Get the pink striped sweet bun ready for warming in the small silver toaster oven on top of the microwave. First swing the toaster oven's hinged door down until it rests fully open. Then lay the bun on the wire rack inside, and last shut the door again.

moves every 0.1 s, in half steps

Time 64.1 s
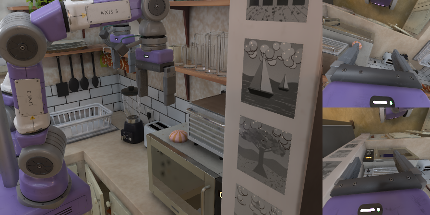C520 R494561434500600500433500574094e424516411 L462561528500600500433500574094e392523512

L500500500500500500460
L507502495500496498460
L518506489499490494460
L532512481498482487460
L544516473497474483460
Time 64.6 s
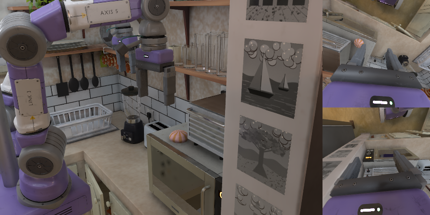C520 R494561434500600500433500574094e424516411 L467563525507600500426505567054e392523512

L549516466497470481460
L549516464497470481460
L549514464497468481471
L549512464497468481500
L549512464499470482500
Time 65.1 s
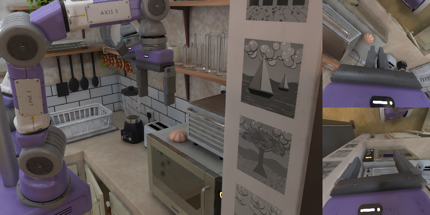C520 R494561434500600500433500574094e424516411 L481566515524597502412521542011e393523507

L549512464499470482500
L549512464498470479500
L549512464498470479500
L547512466497470481500
L547512466497468481500
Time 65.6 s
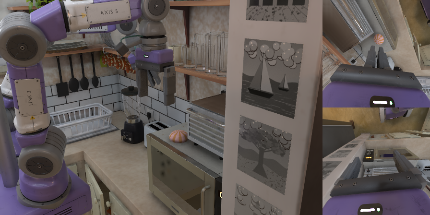C520 R494561434500600500433500574094e424516411 L494570506539592509409538515011e396523499

L549514466497468481500
L549514468497470481500
L548514470498470479500
L550516473498470479500
L549518475499470482500
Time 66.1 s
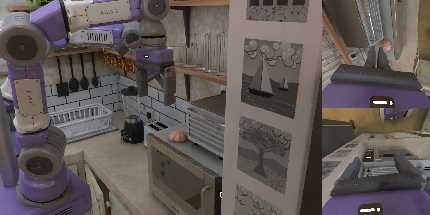C520 R494561434500600500433500574094e424516411 L506574498550584519415552491011e402527489

L549520477499470482500
L550524481497468481500
L549528489497468481500
L543528496497472481500
L536526505499478484500
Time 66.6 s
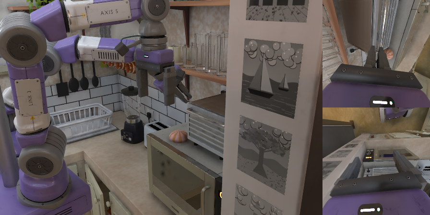C520 R494561434500600500433500574094e424516411 L520581494557575534433566465011e411537477

L527522507500482488500
L517518507499486492500
L509510506499492494500
hold
hold
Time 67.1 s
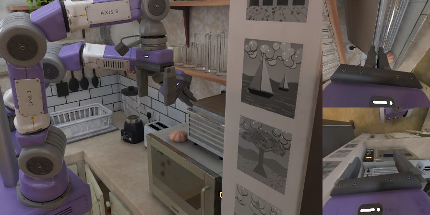C520 R494561434500600500433500574094e424516411 L524584495558572539441570460011e415541474

L502504502
L517518507500500502500
L530530514497498504500
L529532518
L524528515500500500500
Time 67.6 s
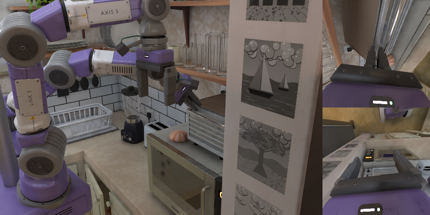C520 R494561434500600500433500574094e424516411 L529590498556573538440568458011e420547477

L516522511
L511520508500500500500
L504518503497500504500
L500524500495500507504
L496532497494500511500
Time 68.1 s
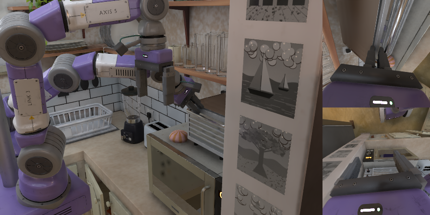C520 R493561434500600500433500574094e424516411 L530592499555574538439567458013e423551478

L493538495492500513500
L489540492489500516500
L486542489489500518509
L482544487488500522500
L482542487485500524514
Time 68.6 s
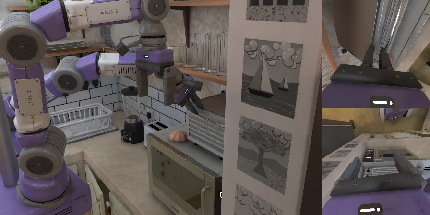C520 R494561434500600500433500574094e424516411 L529593498550580534434560454026e425553481

L480540486485500524500
L483540491488500520500
L494530497491502515500
hold
hold
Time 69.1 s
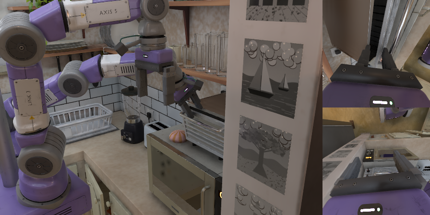C520 R493561434500600500433500574094e424516411 L527594497543585530430553452036e428557484

hold
L486522489498498500500
L473514481503496494500
L468504476505498493500
L469498478503500492500
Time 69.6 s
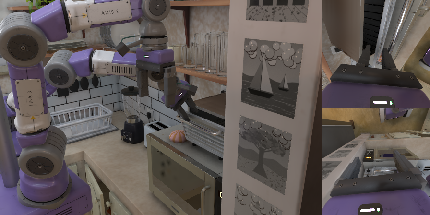C520 R494561434500600500433500574094e424516411 L522596493547582533433557453034e420547477

L469510480501500494500
L469522480501500496500
L468528476503500496500
L466532475503500496500
L466536475503500496500
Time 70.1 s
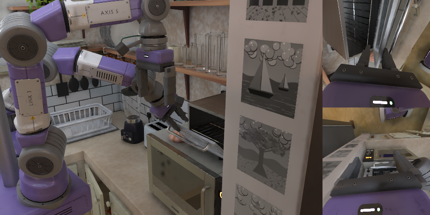C520 R494561434500600500433500574094e424516411 L513603487550579534436561454035e411540469

L469540480503500494500
L475544483
L478546486501502496500
L482548489503502494500
L484552489503500494500
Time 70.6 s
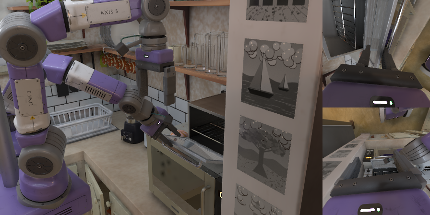C520 R494561434500600500433500574094e424516411 L506615482555576536438565456035e406540460

L487548492503500496500
L493542495503500496500
L496534497
L498524498500500498500
L500514500
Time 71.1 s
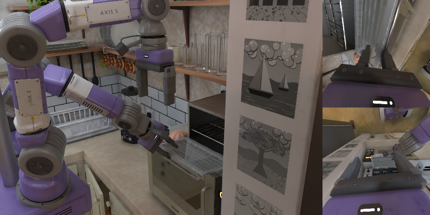C520 R494561434500600500433500574094e424516411 L505625481557574536440568457034e406545454

hold
hold
hold
hold
L500502500e502494511
Le505490517
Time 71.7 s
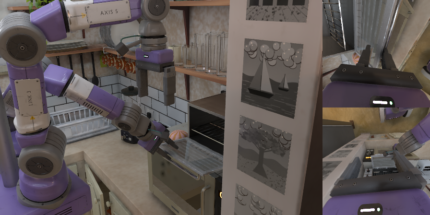C520 R494561434500600500433500574094e424516411 L505625481557574536440567457034e407545454

Le505490519
L496498499e501488516
L483486491
L468472486496500497500
L458458494485498493500
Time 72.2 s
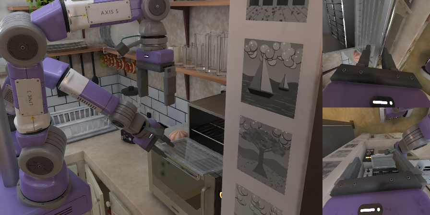C520 R494561434500600500433500574094e424516411 L500621479558574535441567455034e403540457

L455450510474496489500
L466456530468496486500
L480466545466496486500
L492476553466496486500
L498484555466496486500
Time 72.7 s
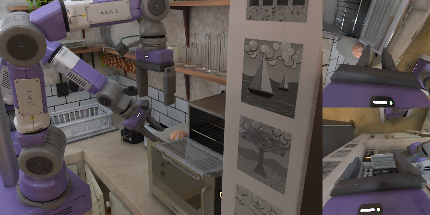C520 R494561434500600500433500574094e424516411 L494612488566573516451559436034e394525473

L503490560466496486500
L507492562466496484500
L511496561466496484500e502498633
L513500559466496486540
L517504560468496486540
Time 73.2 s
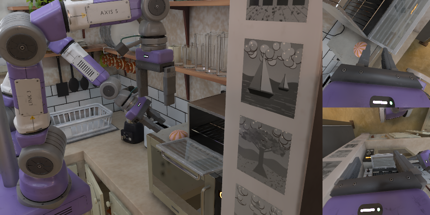C520 R494561434500600500433500574094e424516411 L496610506577564496462540416034e394523507

L520506557468496486540
L522508555466496486540
L526512556464496483540
L531514554464496483528e495584627
L535516551466496486500e492600621
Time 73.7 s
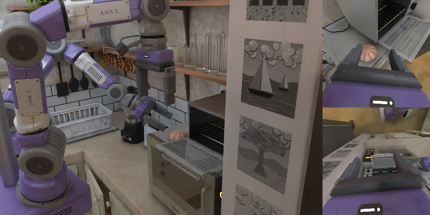C520 R494561434500600500433500574094e424516411 L503613521585549481470516406086e394538541

L535514543470496486500
L530512534474496487500
L524508523479498490500
L517508515487498494500
L511504508492498497500
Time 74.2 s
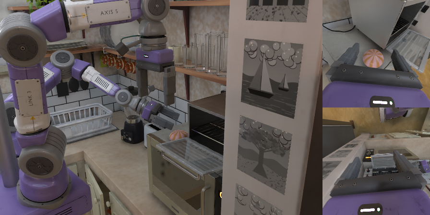C520 R494561434500600500433500574094e424516411 L510616528590537475473500404094e393560559

hold
hold
hold
hold
L502510498
L505518497
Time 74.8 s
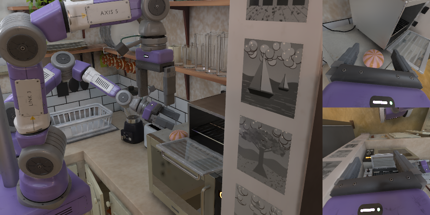C520 R494561434500600500433500574094e424516411 L511616528590537475473500404094e393561559

L509528498
L511536498
L513540496
L513540496
L513534496
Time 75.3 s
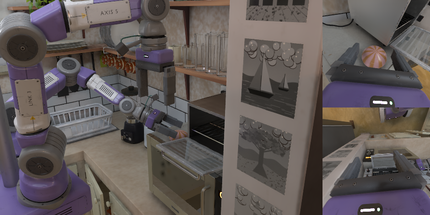C520 R494561434500600500433500574094e424516411 L514626527590537475473500404094e398568560

L513526496
L511518498
L507514497
hold
hold
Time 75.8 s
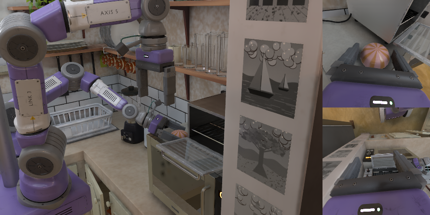C520 R494561434500600500433500574094e424516411 L516630526590536475473500404094e401573560

L500500500500500500470
hold
hold
hold
hold
hold
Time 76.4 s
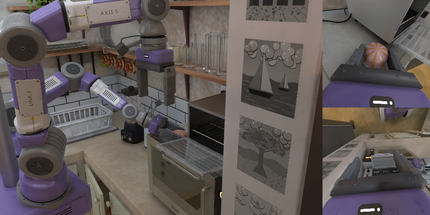C520 R494561434500600500433500574094e424516411 L516630526590536475473500404065e401573560

L500498500
L500492500
L500484500
L498474500
L494464497
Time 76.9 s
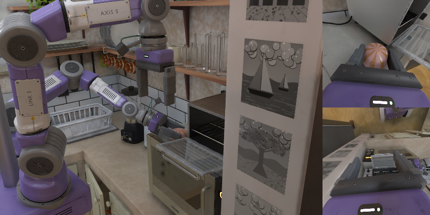C520 R494561434500600500433500574094e424516411 L516627526590537475473500404064e400570559

L491456492
L486452489
L484462489
L486476489
L491488494
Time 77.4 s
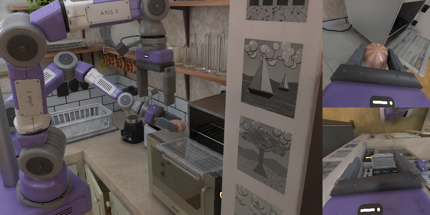C520 R494561434500600500433500574094e424516411 L513618524590537475473500404064e396560557

hold
hold
hold
L490490488500496500500e502464478
L481478470500488500500e505432452
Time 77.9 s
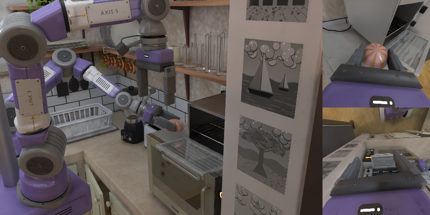C520 R494561434500600500433500574094e424516411 L511615522590536477475500403064e396557555

L480468443500482500500e516414424
L487468426500478500500
L503470419500474500500
L519480418502474500500
L533484419502474500500
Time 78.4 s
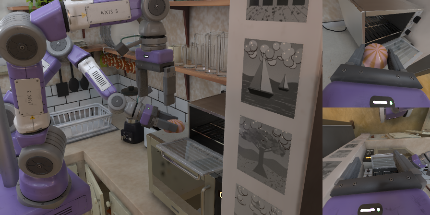C520 R494561434500600500433500574094e424516411 L511608501593536497497500400064e404538530

L545490423500474500500
L559494432500474500500
L571498444500474502500e554522396
L582500462500474502500
L589502480500474500500
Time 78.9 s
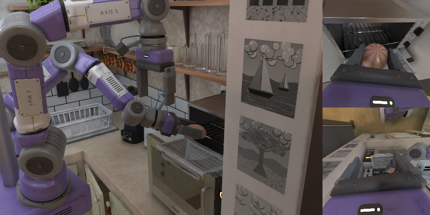C520 R494561434500600500433500574094e424516411 L530607487591537520521500402064e418542503

L591506505500474500500
L589508525500476500500
L579508537498478498500
L568506541498480498500
L554506540500484500500
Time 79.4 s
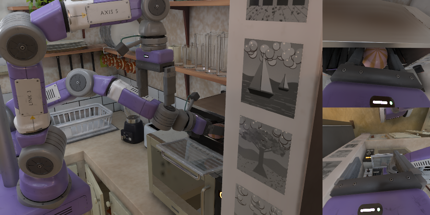C520 R494561434500600500433500574094e424516411 L551608493585537538541500409064e432563491

L542506536500486500500
L531508528500490498500
L522514522500494498500
L512514512500496500500
L503512505500498500530
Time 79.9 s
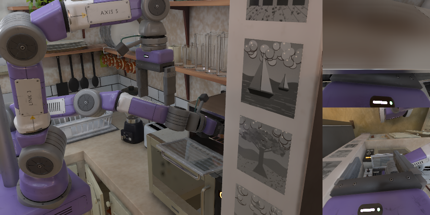C520 R494561434500600500433500574094e424516411 L557612499582537544548500412064e436580488

L500506500
L500502500
hold
hold
hold
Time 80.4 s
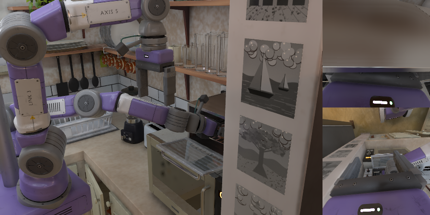C520 R494561434500600500433500574094e424516411 L557612499582536544548500412094e437580488

hold
hold
L489494494
L474486485
L457478478
L442476471
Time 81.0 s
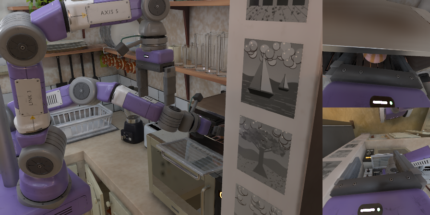C520 R494561434500600500433500574094e424516411 L550609495582536544547500412094e434570490

L428476460495502503500
L415482452493502507500
L408492448490502508500e452418495
L408504446490502508500
L411514445490502508500
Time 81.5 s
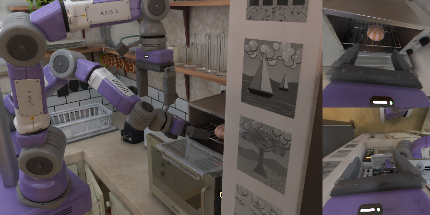C520 R494561434500600500433500574094e424516411 L527607482581544539545496411094e422547489

L412522445490502510500
L412526445488502510500
L414530446488504508500
L420542447490504508500
L428554450490502510500
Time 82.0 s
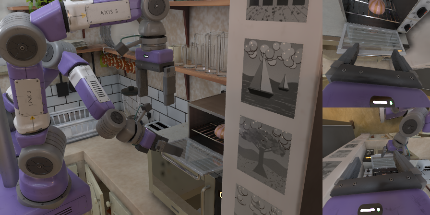C520 R494561434500600500433500574094e424516411 L506614469579552533543491410094e414537487

L446568462490502508500
L466580477490502508500
L492574499493502507500
L514558513493502507500
L529544522493502505500
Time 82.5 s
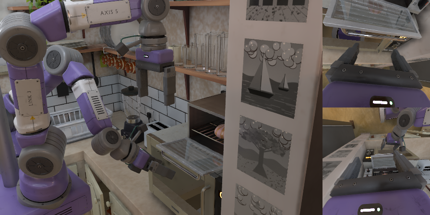C520 R494561434500600500433500574094e424516411 L500633465575560526542486410094e419543486

L536532525495502505500
L531522522495502503500
L523514517496502501500
L513506508
hold
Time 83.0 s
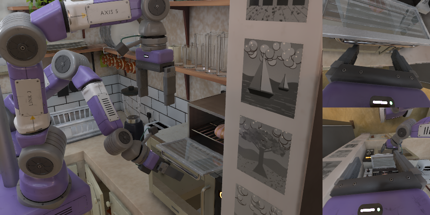C520 R494561434500600500433500574094e424516411 L506638470574563523541484410094e423548490

hold
L504492501
L506484503
L502476502
L498466500
L498448500
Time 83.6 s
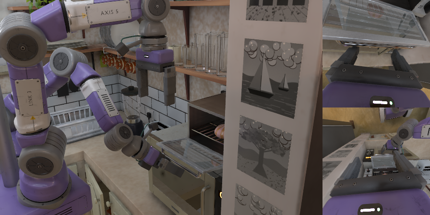C520 R494561434500600500433500574094e424516411 L507633470574563523541484410094e421545491

L500436502e471464503
L505432505500500502500
L512432510
L520436514
L525438519
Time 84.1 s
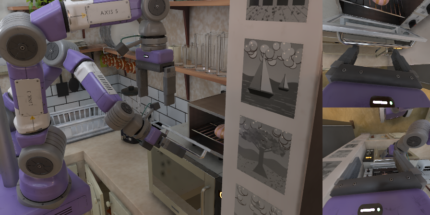C520 R494561434500600500433500574094e424516411 L508617471574564523542484411094e415537494

L529442522
L532448524
L538454527
L541460530
L539470530
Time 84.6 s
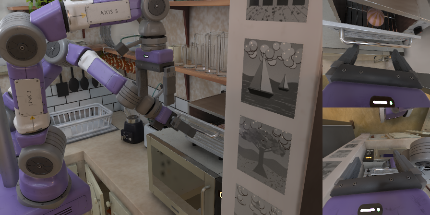C520 R494561434500600500433500574094e424516411 L518602478574564523542484411094e414537499

L536478527
L532484524
L527490521
L519494516
L513496508
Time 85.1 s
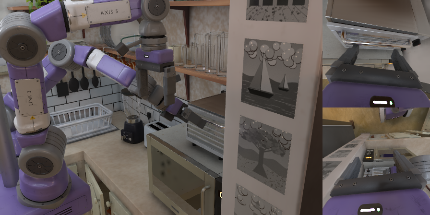C520 R494561434500600500433500574094e424516411 L526598484573564523542484411094e418541502

L506498503500500500500
L502500500
hold
hold
L489490494
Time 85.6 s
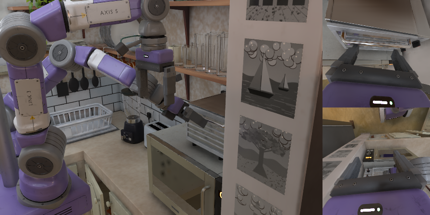C520 R494561434500600500433500574094e424516411 L527598485573564523542484411094e418541502

L474480489
L455470479
L440464475
L436458474
L439460477
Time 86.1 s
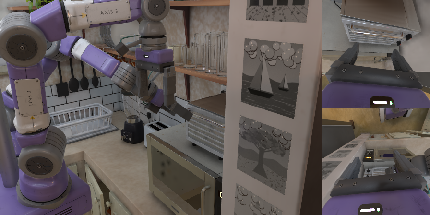C520 R494561434500600500433500574094e424516411 L514589480574563523542484410094e408532502

L451470479
L466478486
L483488493
hold
hold
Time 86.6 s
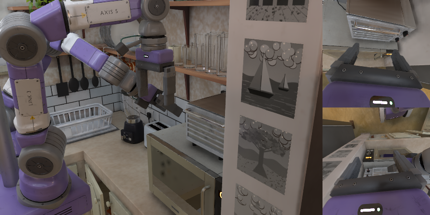C520 R494561434500600500433500574094e424516411 L506584476574564523542484411094e402527502

hold
hold
hold
hold
hold
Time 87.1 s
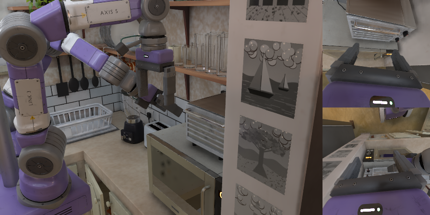C520 R494561434500600500433500574094e424516411 L506584476573564523542484411094e402527502

hold
hold
hold
hold
hold
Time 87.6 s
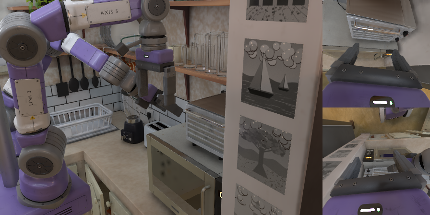C520 R494561434500600500433500574094e424516411 L506584476573564523542484411094e402527502

done
